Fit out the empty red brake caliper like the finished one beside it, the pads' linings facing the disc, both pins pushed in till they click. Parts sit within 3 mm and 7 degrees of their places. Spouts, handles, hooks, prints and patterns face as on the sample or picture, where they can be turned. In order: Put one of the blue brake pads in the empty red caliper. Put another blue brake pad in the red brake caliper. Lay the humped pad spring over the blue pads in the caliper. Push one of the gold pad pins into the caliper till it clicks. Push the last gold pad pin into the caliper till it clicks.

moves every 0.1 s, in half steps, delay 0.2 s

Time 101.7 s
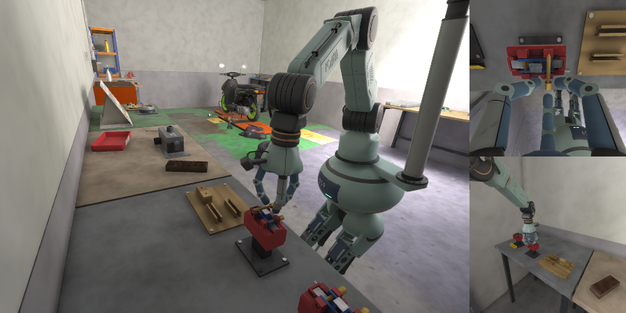C522 R523575362498600499504501600026t500479646i518511646m482511646e575478424

hold
R500500500
hold
R502500502498498500500
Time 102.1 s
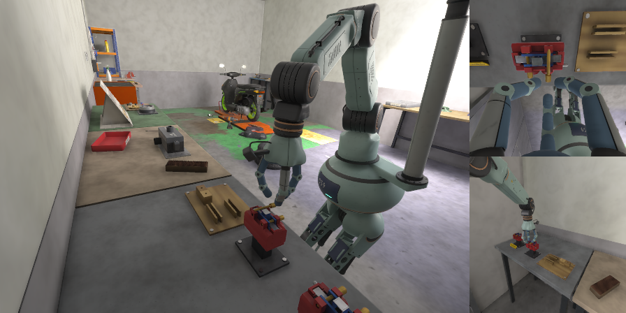C522 R524571362498600499504501600026t500479646i518511646m482511646e576476425

R510498508486490506500
R516494511472482513500
R520492513465478519500
R518496513463476525500
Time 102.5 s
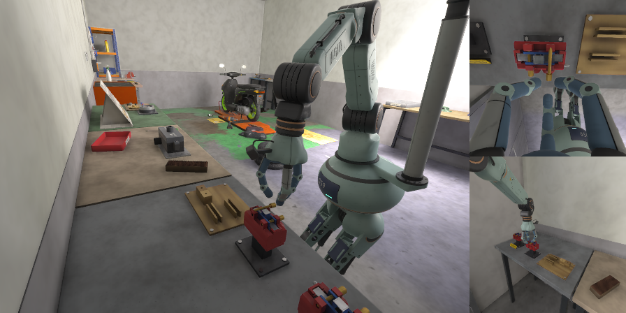C522 R525570363495600492499508600026t500479646i518511646m482511646e578473428

R516500511465476531500
R516502509467480537500
R516504511471482543500
R514504510477484545500
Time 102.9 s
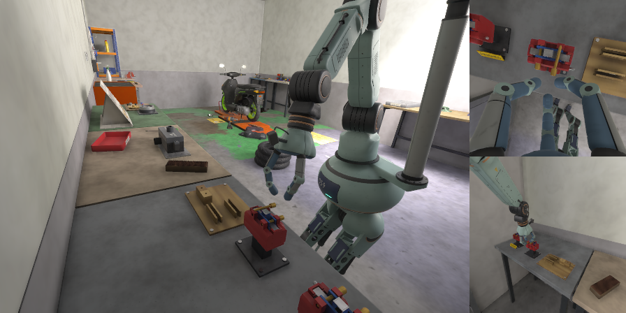C522 R529570365479591464477532592026t500479646i518511646m482511646e586463440

R514506508483484547500
R512508506488486548500
R510508506494490552500
R510510506498492552500
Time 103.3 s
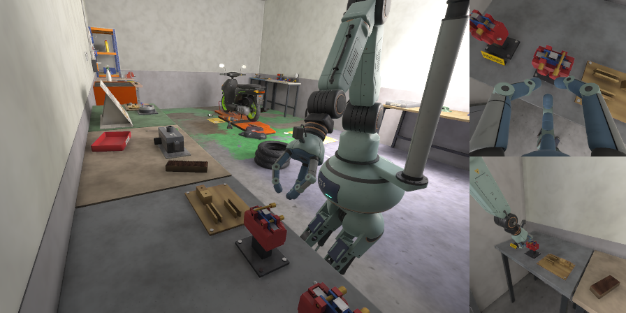C522 R532570367457573447455533583026t500479646i518511646m482511646e592459446

R508512504502492552500
R504514502506494554500
R502514500508496554500
R500514498510498554500
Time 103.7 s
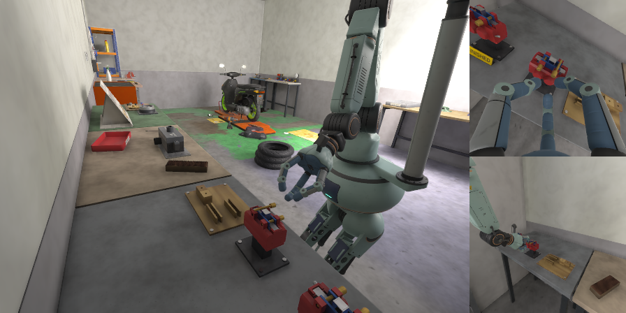C522 R533572368436551443440513579026t500479646i518511646m482511646e590461440

R496512496512500552500
R496512496514502552500
R494512496516504550500
R492514494516504550500
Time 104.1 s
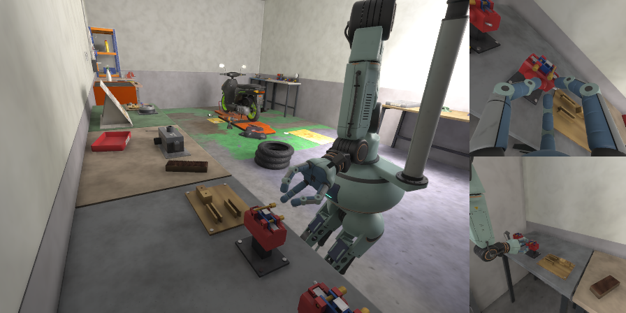C522 R532574368421527445440482578026t500479646i518511646m482511646e585471424

R490516492513506546500
R488516492511508538500
R492510494507504522500
hold
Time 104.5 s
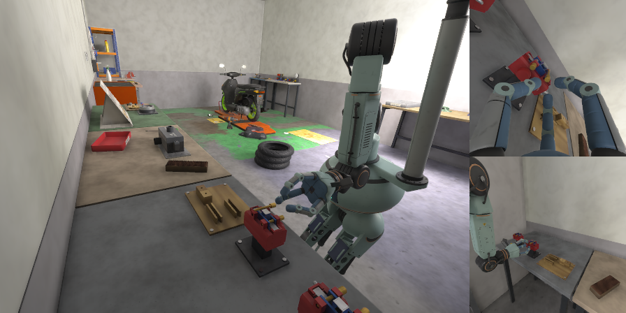C522 R530577367413504450454454576026t500479646i518511646m482511646e581486409

R500500500
R500500500500500500500
R498500498
R484500491
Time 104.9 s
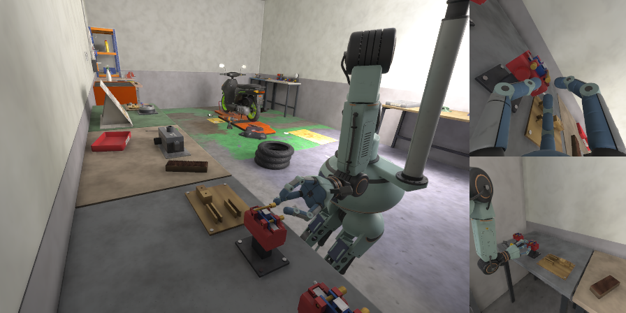C522 R530577366413500451458450576026t500479646i518511646m482511646e579491405

R471500485
R469500485500502500500
R476500487
R486498492
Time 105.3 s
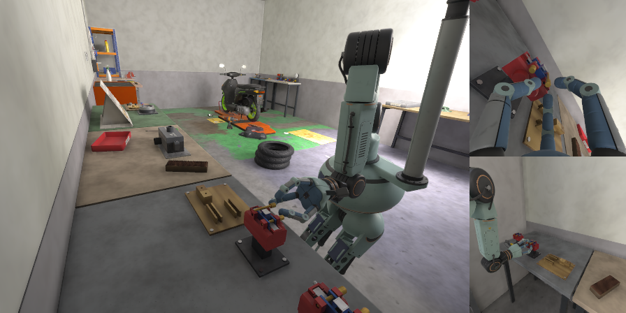C522 R526577364413500452458450576026t500479646i518511646m482511646e578492406

hold
R500500500
hold
hold
hold
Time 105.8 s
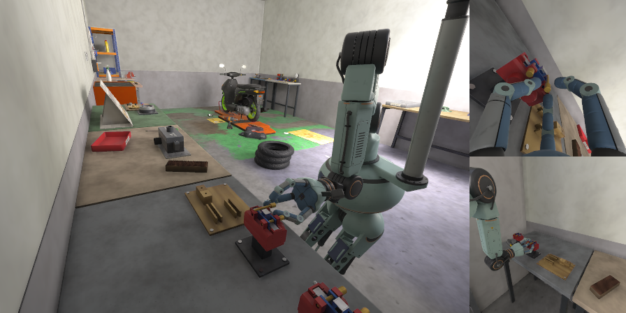C522 R523577363412500452459450576026t500479646i518511646m482511646e577492406

Rt500504500i496498500m503498500
hold
Rt500504500
Rt500504500i496498500m503498500
Rt500504500i496498500m503498500
Rt500504500i496498500m503498500
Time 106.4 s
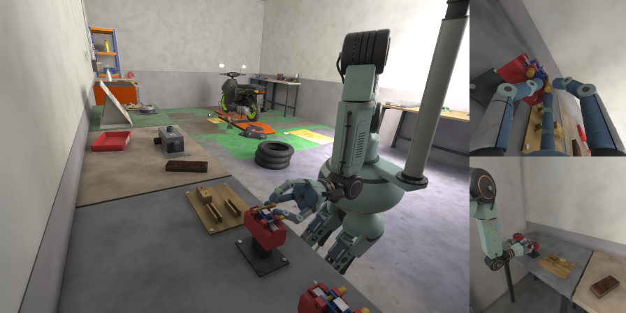C522 R523577363412500452459450576019t500483646i515509646m485509646e577492406

Rt500504500i496498500m503498500
Rt500505500i496497500m503498500
Rt500499500i501500500m504498500
Rt500499500
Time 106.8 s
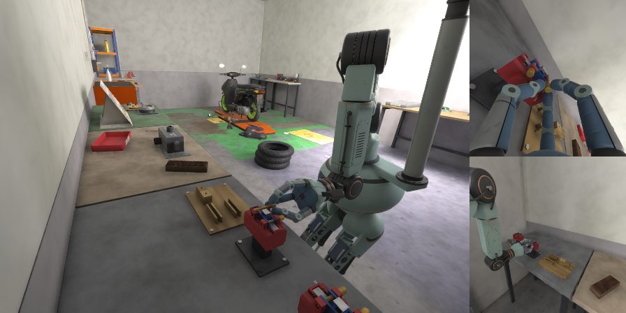C522 R523577363412500452459450576011t500487647i511507647m488507646e577492406

Ri501500499m504498500
Rt500512495i485491492m512493493
Rt500520489i476486484m520488485
Rt500518490i478488486m517490486
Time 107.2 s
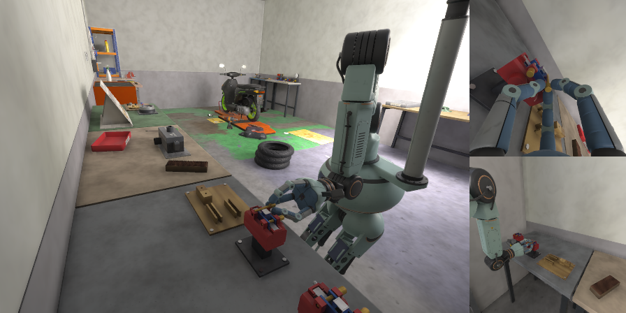C522 R523577363412500452459450576010t500487647i513507647m491506647e577492406

Rt500520488i476486483m520488484
Rt500522486i473483479m523486481
Rt500522487i474483480
R500498498m523487482
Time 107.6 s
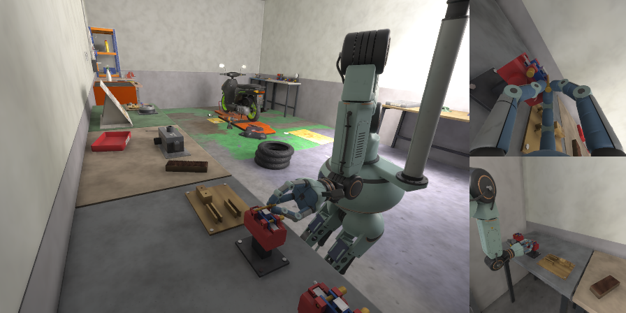C522 R523577363412500452459450576005t500489646i510507646m493505645e577492406

hold
hold
hold
R504496504
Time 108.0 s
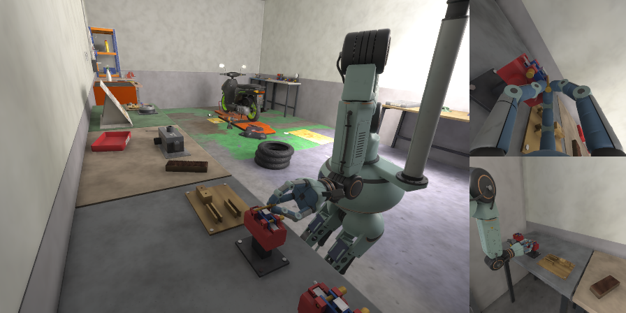C522 R523577362412500452459450576004t500490646i509507646m493504645e577492406

R510492506500498500500
R520494511500496502500
R529500517500496502500
R533502521498496502500
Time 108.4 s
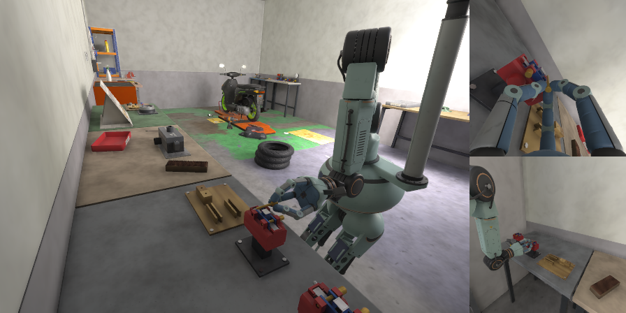C522 R525576363413499451458450576004t500490646i509507646m493505645e577491407

R535504521498496502500
R527516515498496502500
R514526510498496502500i474482479
R504520504
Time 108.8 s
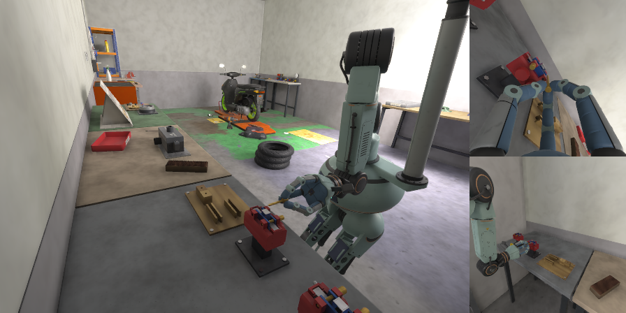C522 R532577367414498448456450575004t500490646i509507646m493505645e579491406

R500506500500500502500
hold
hold
R498500500500502500500
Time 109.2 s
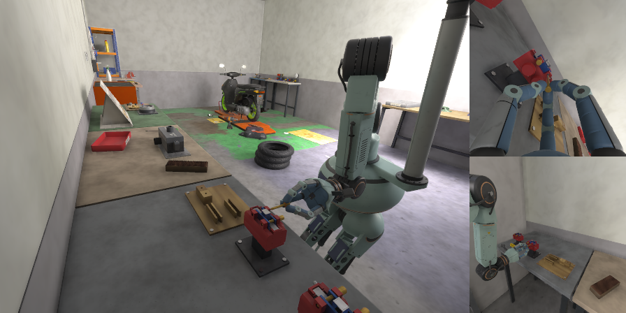C522 R533580368415496447456450574004t500490646i509507646m493505645e577496403

R496500498500504500500
hold
R498500498
hold
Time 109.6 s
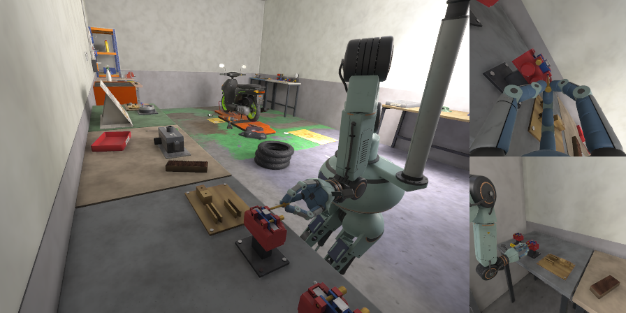C522 R532580368414496449457450575004t500490646i509507646m493505645e578496403

hold
hold
R498500498i475481479m522487483
R496500498
R494500498
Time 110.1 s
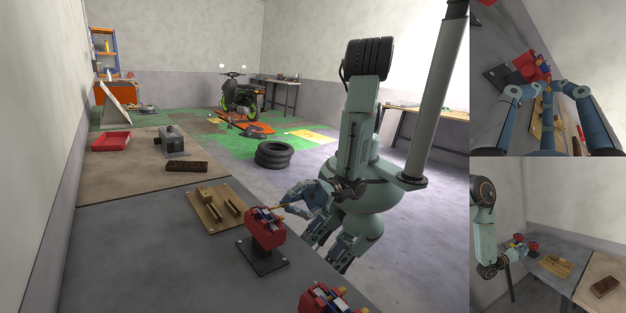C522 R532580368414496449457450575004t500490646i509507646m493505645e578496403

R492500496
R490500494
R488500494
R486500492
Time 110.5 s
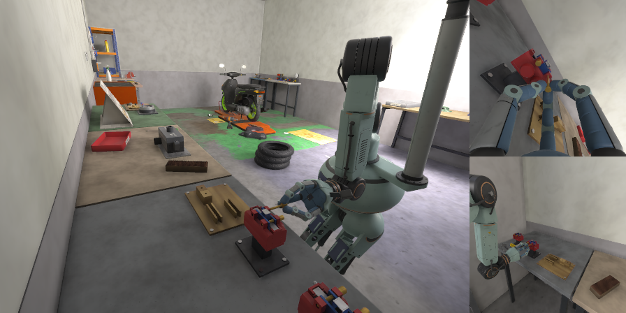C522 R531580367414496449457450575004t500489646i510506646m493505645e577496403

R484500491
R484500491
R484500491
R482500491t499525483i471479475m525486480
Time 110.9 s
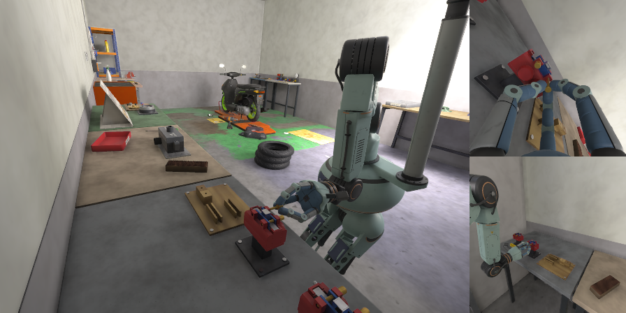C522 R528580365414496449457450575004t500490646i510506646m493504645e576496404

R484500493t499528481i469478471m528484477
Rt499530478i466477467m530483473
Rt499529479
Rt499529479
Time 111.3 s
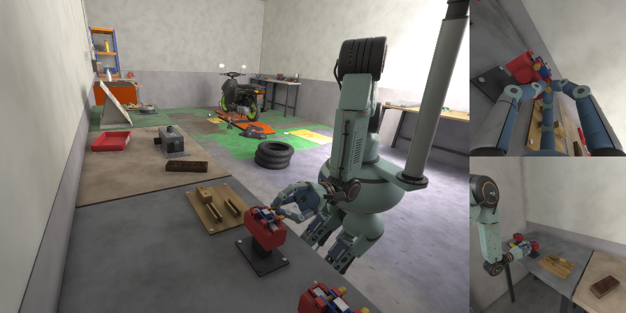C522 R526580364414496449457450575004t500490646i510506646m493505645e575496405

Rt499529479
Rt500523485i472481477m523486482
Rt500508496i489493494m509495495
R492500496t500499500i501500500m499500500
Rt500497500i502501500m498502500
R494500496i502501500m498501500
R502500500500502498500
R512500506500504498500
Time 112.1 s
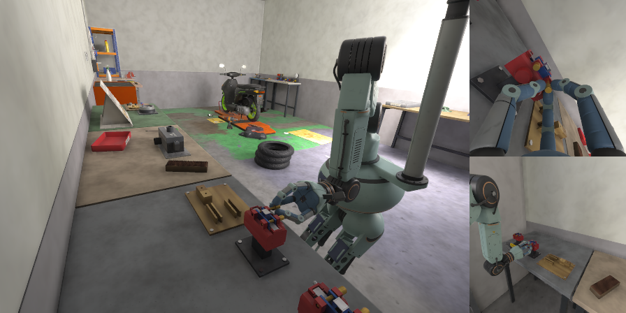C522 R525580364414496449457450575009t500487646i512508646m492506645e575496405

R518500509502506498500
R518500509502506496500
R510498506
Rt500499500m499501500
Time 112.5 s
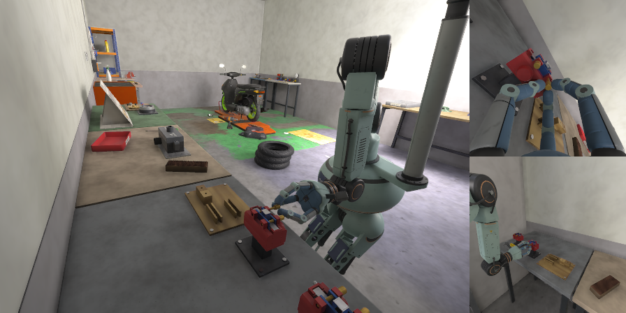C522 R528580365413498452459450576010t500487646i513508646m491506645e577495404

R500500500m497501501
Rt500498500i501500500
Rt500503501i496497501m501499502
Ri496497500
Rm503498501
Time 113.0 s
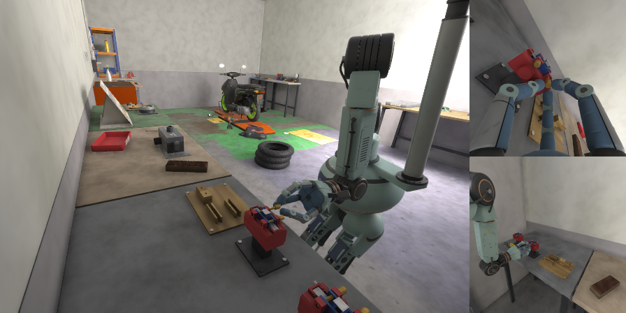C522 R529580366412499452459450576013t500485646i513508646m489507646e578494404

Rt500505500i495497500m505497500
Rt500501500i499499500m505497500
Rm505497499
Rt500507496i491494494m507495495
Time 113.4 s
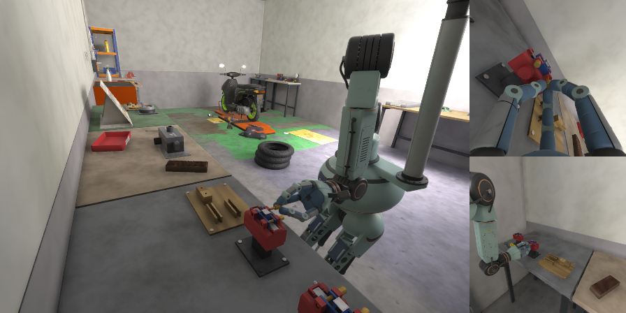C522 R529580366412499452459450576005t500489647i510506648m492505647e578494404

Rm506496495
R498500498t500508497m506496496
R490500494t500506498m506497497
R480500489i493496497
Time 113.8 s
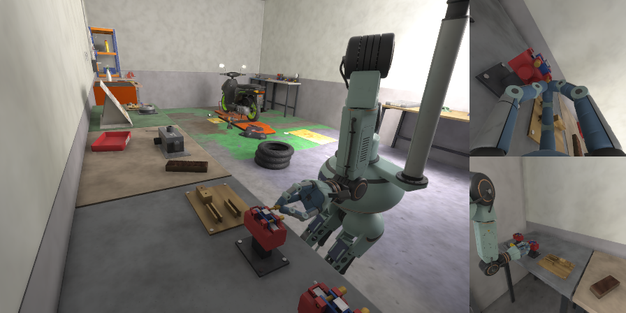C522 R529580366412499452459450576000t500491646i507504646m494503646e578494404

R472500485m506496496
R465500481
R467500483
R471500485
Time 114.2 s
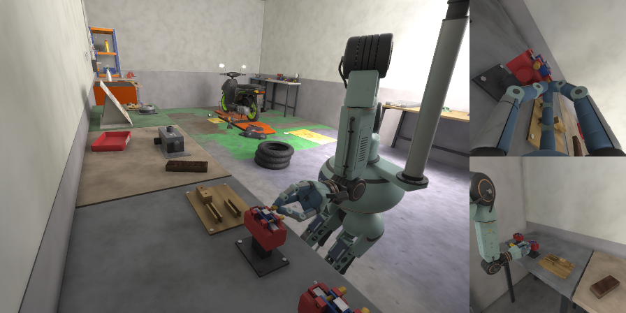C522 R526580365412499452459450576000t500492646i507505646m494503646e577494404

R476500487
hold
hold
R496500496t500501499i496497498m504497498
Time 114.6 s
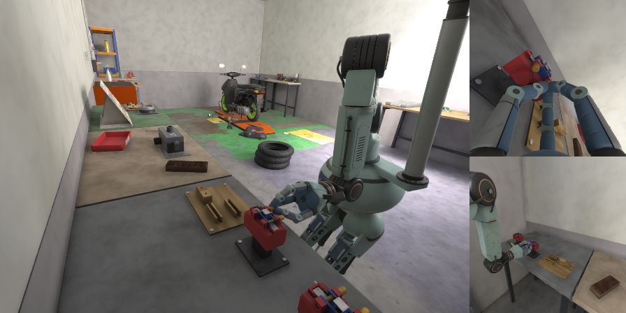C522 R524580364412499452459450576000t500493646i507505646m494504646e576495405

R514498506500500498500t500492501i505502500m495503500
R528490513506500488500t500481501i516508501m484509501
R543478517513500478500t500480501i519510501m481511501
R541470515517500471500t500485500
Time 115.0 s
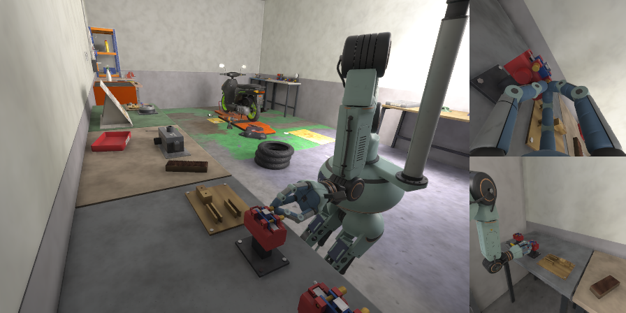C522 R526580364412501452458450576004t500489646i508505646m492504646e577494405

R530468509517502469500
R524462505519502467500i503502500
R522460503517500469500
R516474501509498480500
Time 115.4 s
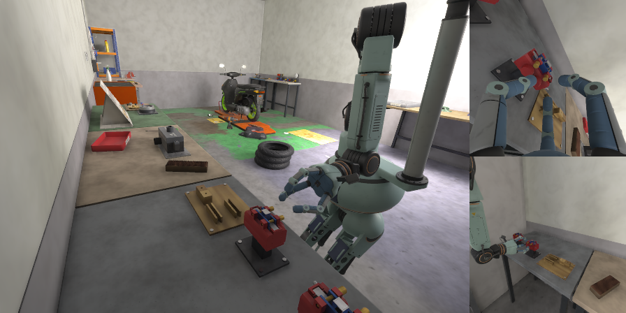C522 R534574367415525454448451570042t500470647i525514647m475514647e587476415

R506492500
hold
hold
hold
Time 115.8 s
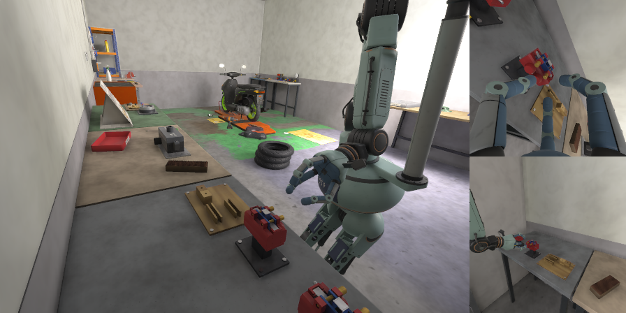C522 R537570368419538455442454567043t500470646i526515647m474515647e593466428

hold
hold
hold
hold
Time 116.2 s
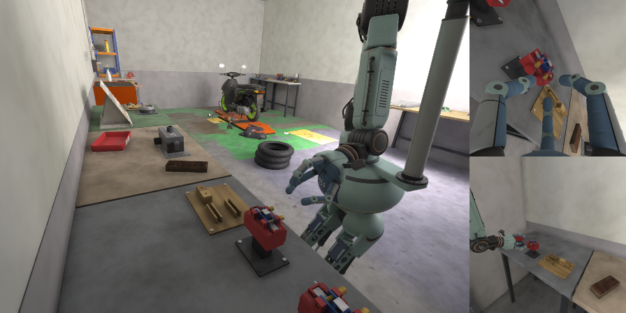C522 R537570367419538455442454567043t500470646i526515647m474515647e593466428

hold
hold
hold
hold
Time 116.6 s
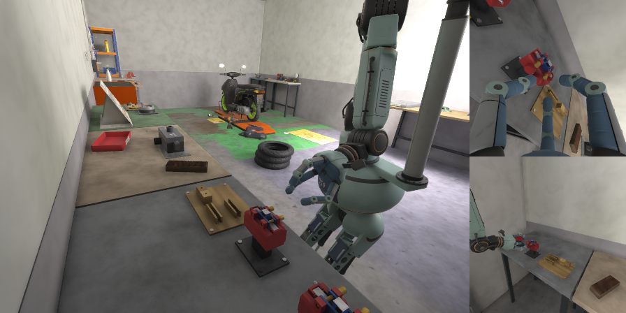C522 R537570367419538455442454567043t500470646i526515647m474515647e593466428

hold
hold
hold
hold
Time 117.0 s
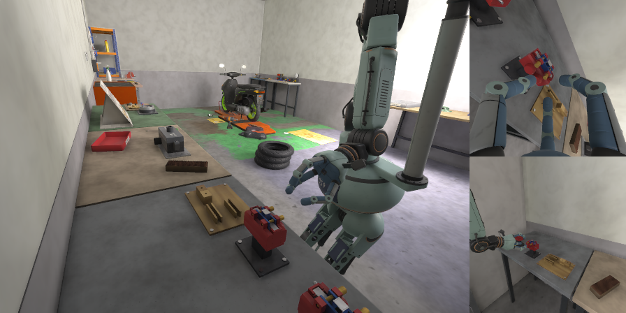C522 R537570367419538455442454567043t500470646i526515647m474515647e593466428

done
